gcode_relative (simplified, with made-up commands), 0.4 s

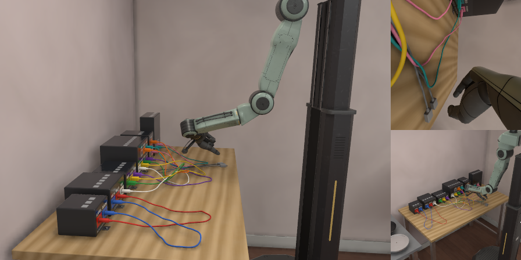R 359 -199 74, -77 -18 -61, 19 -98 5, 12, tips 20 34 148, 21 78 150, 8 53 89, -13 48 79. Base. Camera 535 1437 525, -4 -98 -20, -100 4 1

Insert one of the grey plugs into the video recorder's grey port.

G91 G1 X-0.6 Y0.7 Z-8.4 A0.0 B0.0 C0.0 S15.3
M100 (thumb) 0.0 -3.0 1.0
M100 (index) -0.4 2.7 1.0
